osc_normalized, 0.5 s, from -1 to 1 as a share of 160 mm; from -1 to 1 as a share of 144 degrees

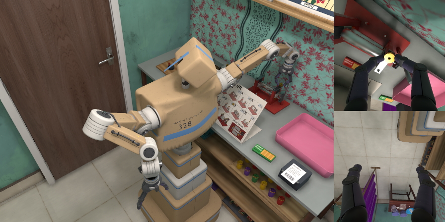R 274 -383 229, 0 0 -100, 0 100 0, 126, tips 0 -74 146, 0 74 147. L 86 796 163, -1 0 -100, 82 57 -1, 21, tips 0 19 145, 0 -18 146. Base. Camera 813 -694 1345, -58 43 -69, 60 80 -2

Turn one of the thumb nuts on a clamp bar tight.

[0.000, -0.002, -0.001, 0.000, 0.000, 0.000, -1.00, 0.000, 0.000, 0.000, 0.000, 0.000, 0.000, 0.003, 0.001, 0.004, 0.002, -0.001, 0.266, 0.54, 0.000, 0.054, 0.013, 0.000, -0.078, 0.020, 0.000, 0.000, 0.000]
